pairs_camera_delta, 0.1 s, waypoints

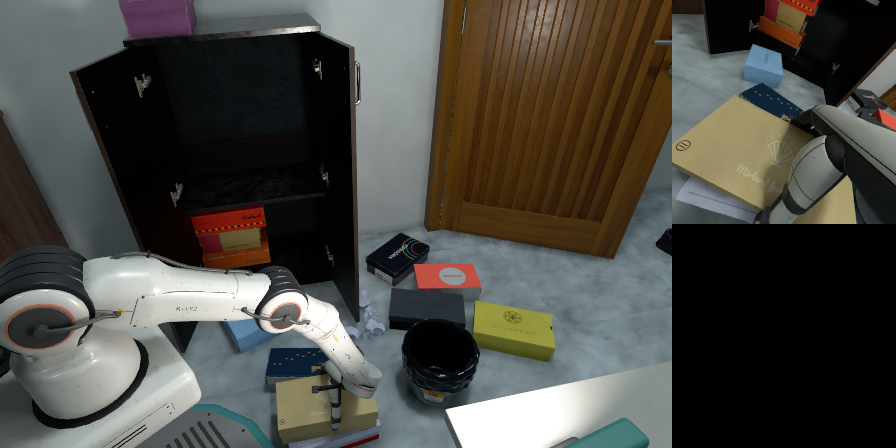R -20 547 1268, -16 86 48, -19 -50 84, 136, tips 22 -20 171, 30 156 171, 5 155 175, -18 154 170, -40 158 138. Base. Camera 1315, -5 -83 -56

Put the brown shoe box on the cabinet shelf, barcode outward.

position x=+0 y=+0 z=+1 rotation rx=+0.0 ry=+0.3 rz=+0.2 thumb thumb_x=-1 thumb_y=+27 thumb_z=+5 index index_x=+0 index_y=-14 index_z=+5 middle middle_x=+0 middle_y=-11 middle_z=+1 ring ring_x=+0 ring_y=-6 ring_z=+2 little little_x=+0 little_y=-1 little_z=+0 | base forward=+0 left=+0 turn_left=+0.0
